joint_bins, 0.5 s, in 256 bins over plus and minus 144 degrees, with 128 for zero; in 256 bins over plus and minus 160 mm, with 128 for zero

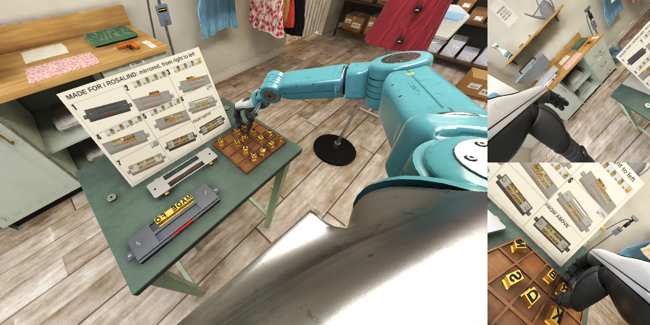R joints 83 64 -98 85 69 -35 27, 566 -396 35, 0 0 -100, 99 12 0, 24, tips 15 28 125, 24 66 125, 6 66 126. L joints 104 56 -51 94 75 -105 30, 504 353 420, 0 0 -100, -100 0 0, 96, tips 15 12 123, 21 -106 124, 4 -106 125. Torso joints 331. Base. Head -38 52. Camera 120 -46 519, 49 -38 -79, -61 -79 0

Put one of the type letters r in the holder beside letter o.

128 128 128 128 128 128 128 0 128 132 128 128 125 128 128 125 128 128 128 128 128 128 128 128 255 128 128 128 128 128 128 128 128 128 128 128 128 128 128 128
